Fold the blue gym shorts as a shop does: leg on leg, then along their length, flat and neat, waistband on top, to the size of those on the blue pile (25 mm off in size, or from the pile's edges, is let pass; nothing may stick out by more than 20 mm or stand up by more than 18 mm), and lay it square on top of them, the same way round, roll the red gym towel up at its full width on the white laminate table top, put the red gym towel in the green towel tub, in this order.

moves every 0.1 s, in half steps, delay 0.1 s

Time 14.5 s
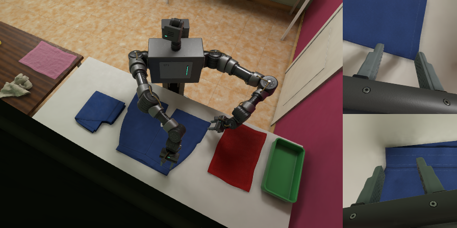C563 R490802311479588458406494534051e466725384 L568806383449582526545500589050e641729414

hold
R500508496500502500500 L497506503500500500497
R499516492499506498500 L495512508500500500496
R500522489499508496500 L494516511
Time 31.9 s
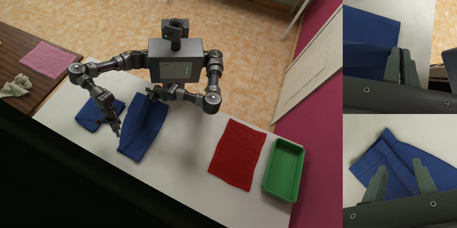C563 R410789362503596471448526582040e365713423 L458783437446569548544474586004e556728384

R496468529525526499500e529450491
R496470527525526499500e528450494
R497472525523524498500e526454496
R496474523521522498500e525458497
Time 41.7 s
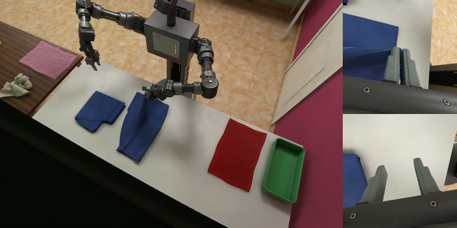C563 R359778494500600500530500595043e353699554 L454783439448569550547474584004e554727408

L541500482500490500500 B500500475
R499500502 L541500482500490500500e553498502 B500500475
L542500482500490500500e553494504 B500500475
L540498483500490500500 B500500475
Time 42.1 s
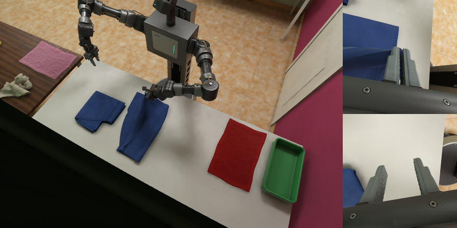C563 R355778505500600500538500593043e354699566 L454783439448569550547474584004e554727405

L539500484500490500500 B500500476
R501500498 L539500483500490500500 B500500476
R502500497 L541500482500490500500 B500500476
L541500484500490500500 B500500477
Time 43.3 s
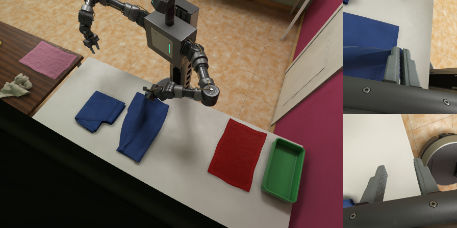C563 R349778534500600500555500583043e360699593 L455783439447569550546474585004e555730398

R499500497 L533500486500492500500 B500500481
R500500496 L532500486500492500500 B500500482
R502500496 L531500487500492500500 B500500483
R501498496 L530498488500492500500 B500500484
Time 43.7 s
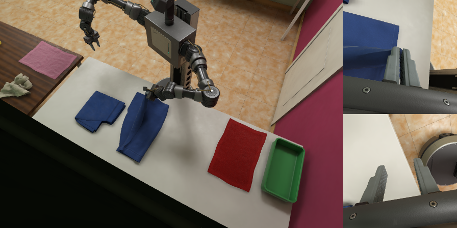C563 R349778543500600500559500580043e364699602 L455783439447569550546474585004e555731396

R500498496 L528498487500492500500 B500500484
R500500496 L528500489500494500500 B500500485
R501500496500498500500 L525500490500494500500 B500500486
R501500496 L525500490500494500500 B500500487
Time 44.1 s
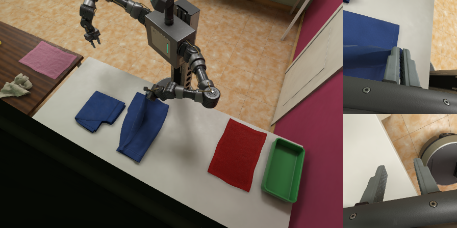C563 R349778550500600500563500578043e366699607 L456783439446569549545474585004e556732395

R499500496 L524500491501494498500 B500500488
R499500496 L522500490501494498500 B500500489
R499500496 L519498491500496500500 B500500490
R501500496 L519498493500496500500 B500500490
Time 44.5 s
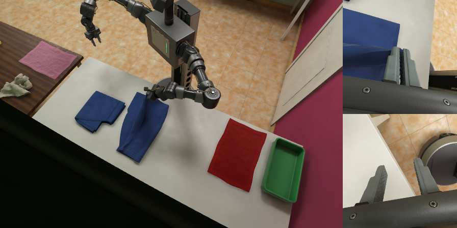C563 R349778554500600500565500576043e368699611 L456783438446569549545474586004e556733395

R501500496500498500500 L518500495500496500500 B500500491
R501500496 L516500494500496500500 B500500492
R499500496 L514500494500496500500 B500500494
R500500494 L512500493 B500500495
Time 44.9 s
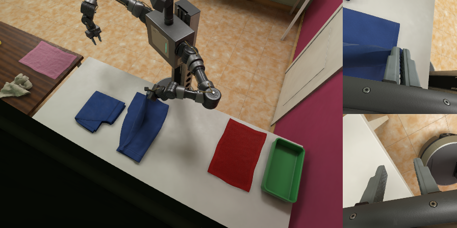C563 R349778557500600500566500575043e369699614 L457783438446569548544474586004e557734395

R500500494 L512500495502498501500 B500500496
R499500496500498500500 L509500496502498501500 B500500496
R499500496 L509500498500498500500 B500500497
L506500500
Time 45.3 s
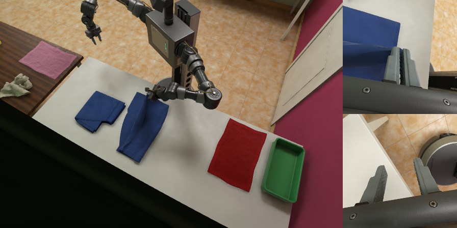C563 R349778558500600500566500575043e370698614 L458783438446569548544474586004e558734395

R501500496 L504498499500498500500
R501498494 L504498499
R501498494500498500500 L505500497
hold
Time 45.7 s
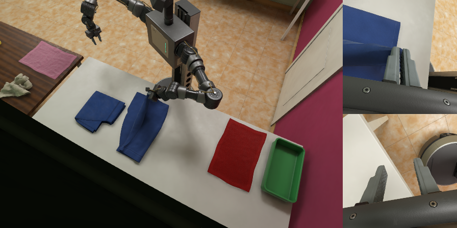C563 R349778557500600500566500575043e370698613 L459783437445569548543474586004e559734395

hold
hold
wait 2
L497502503494504490500
L493504504487506480500
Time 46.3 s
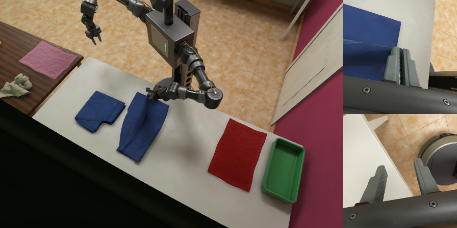C563 R349778556501600500566500575043e370698613 L459783437445569548543474586004e560735396

L488504505484506475500
L488504505484506475500
L492504506484508475500
L492504506484508475500
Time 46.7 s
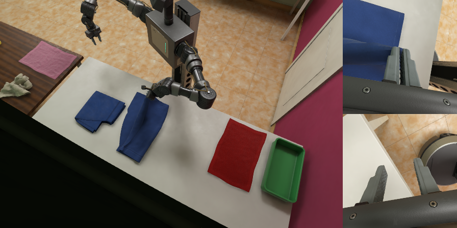C563 R349778556501600500566500575043e370698613 L457784438459580543543476587004e547729393

L492506506482508475500
L490506506482508475500
L490508508484506475500
L488508507484504475500
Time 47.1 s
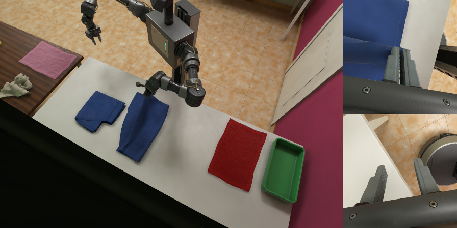C563 R349778556500600500566500575043e370698613 L455786439478592533544479587004e525720393

L490510508483504477500e415460519
L488512505483506477500e414452528
L488510505481506477500e415448534
L488510507481504477500e415446540
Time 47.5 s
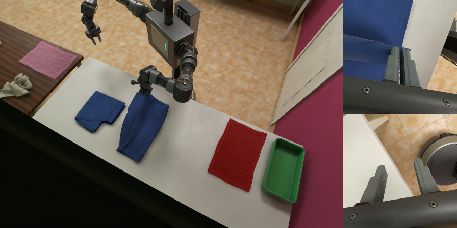C563 R349778556500600500566500575043e370698613 L453788441495597522544482588004e508711398

L489510510483504477500e416448547
L490510508483506477500e416452553
L488510505483506477500e417456557
L488512505483504477500e418460564
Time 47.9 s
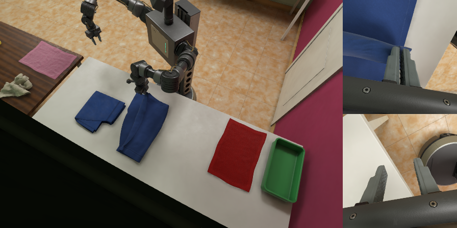C563 R349778556500600500566500575043e370698613 L450790442512599510544486588004e491701408

L488512507485502480500e426468562
L488514507486502482500e432486555
L488516507487502484500
L486518507487502484500
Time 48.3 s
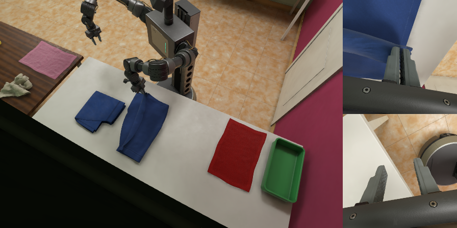C563 R349778557501600500566500575043e370698613 L448793443526596499544489589004e477697419

L485516509487502484500
L485516511487502484500e440504555
L487516509487502484500e442496564
L488516507487502484500e446500565
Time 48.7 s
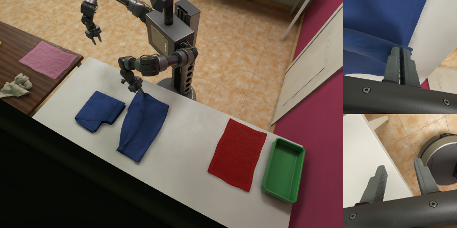C563 R349778556500600500566500575043e370698613 L445797445537592490544492589004e464698430

L486516507487502484500e448514559
L486516507489502487500
L490510506492502492500
hold
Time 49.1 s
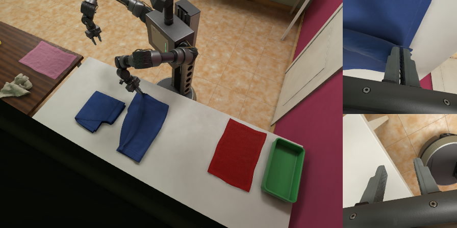C563 R349778557501600500566500575043e370698613 L442799446545587483545494589004e457700439

hold
hold
hold
hold
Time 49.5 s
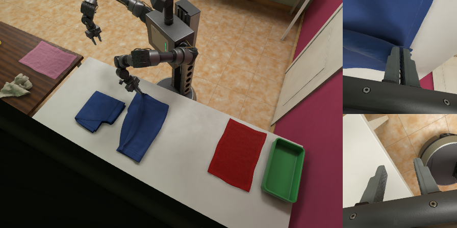C563 R349778556500600500566500575043e370698613 L442800447547586481545495589004e455701440

hold
L498506501498500500500
L493512502497500497500
L488516505497500497500
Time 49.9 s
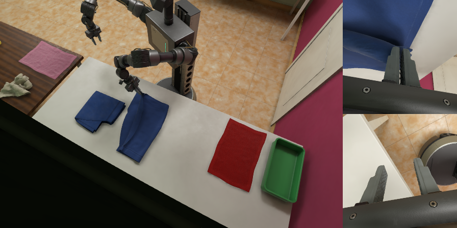C563 R349778556500600500566500575043e370698613 L441801447547586481545495589004e454702442

L488516507495500497500
L488518505495500497500
L490518506495500497500
L490516506497500497500
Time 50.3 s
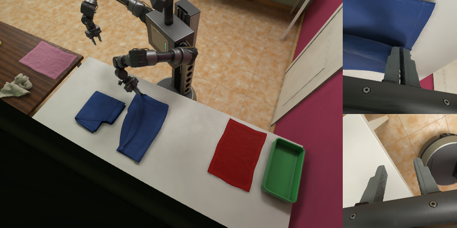C563 R349778557501600500566500575043e370698613 L439804448549584478545497589004e450706446

L488516505497500497500
L488516505497500497500
L488516505494500499500
L490516506494500499500
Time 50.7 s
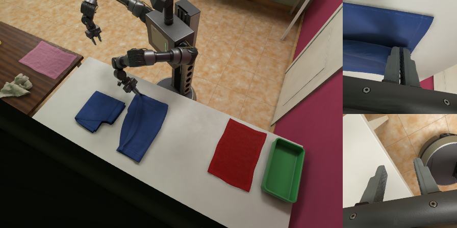C563 R349778556501600500566500575043e370698613 L437808449551582476545498589004e446710450

L490516506497500497512
L496510507499500498500
L500504506498500500520
L502500507
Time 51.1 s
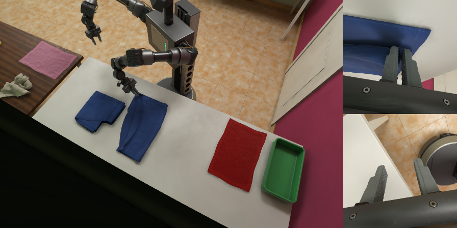C563 R349778557501600500566500575043e370698613 L435810450553581474545500590015e444713453

L502500507500500500508
L503500505
L501500504500500500508
L501500504
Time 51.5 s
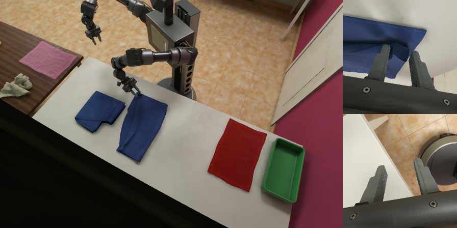C563 R349778557501600500566500575043e370698613 L436810452553581474545500590038e444713454

L500498506
L494492509
L485486509
L481482510
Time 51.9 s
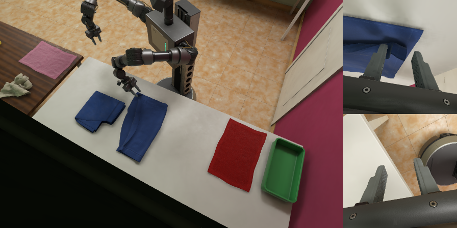C563 R349778556501600500566500575043e370698613 L435809453552581474545500590040e443712456

L479482509
L481482512
L482480508502500500500e497484526
L488478499506500508500e514466495
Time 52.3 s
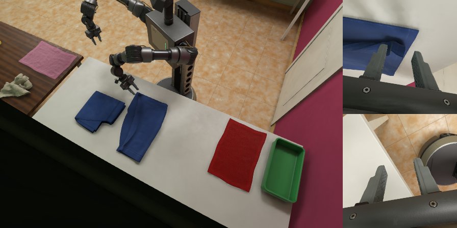C563 R349778557501600500566500575043e370698613 L431806455552581474545500590040e443710460

L494474492508500517500e532456457
L497472487511500523500
L498470485512500524500
L499470487512500524500
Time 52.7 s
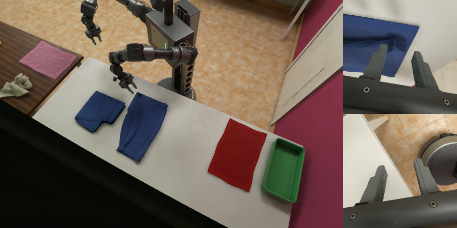C563 R349778556501600500566500575043e370698613 L429800454542588479545500589040e450701450

L499470489511500523500
L497470489511500523500
L497472489511500521500
L498482491509498515500
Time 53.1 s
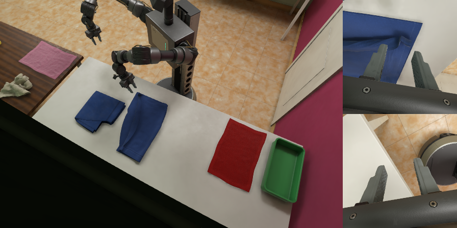C563 R349778557501600500566500575043e370698613 L428794451527595486545500589040e461695438

hold
L500500500500500500500
L500500502
hold
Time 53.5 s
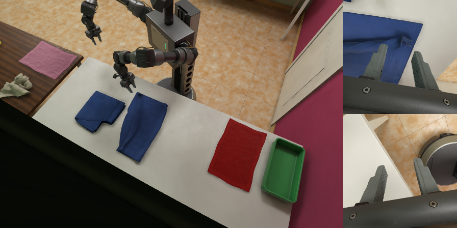C563 R349778556501600500566500575043e370698613 L428793450523597489545500590040e462694436

L508500484501498502512
L517504457504494507500
L523508434505490512523
L525510426505488514500
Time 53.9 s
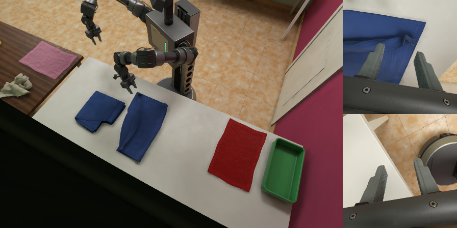C563 R349778557501600500566500575043e370698613 L430793445520598491542500591059e468695428

L525508426505488514513
L525506428505488514500
L524506430505488514512
L524508430505488514500e569522441
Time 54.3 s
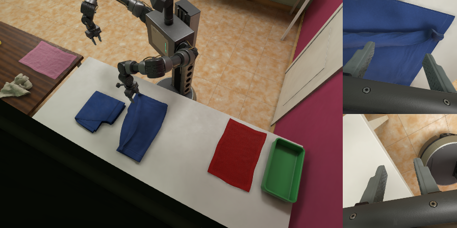C563 R349778557501600500566500575043e370698613 L435795430511599496534500594083e482697415

L525508428505488514512e571530442
L525508426505488514500e574530447
L522510431503490511500e560530458
L518514439500494506500
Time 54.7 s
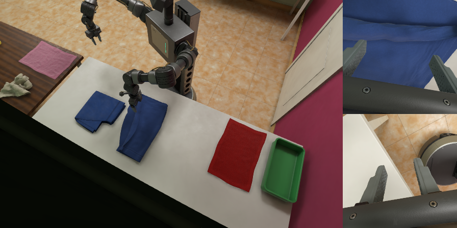C563 R349778556501600500566500575043e370698613 L440797415502600500526500597100e496703405

L516518444500496502500
L514522444498494500500
L514522446500494500503e514526485
L516522444500494500500e516524486
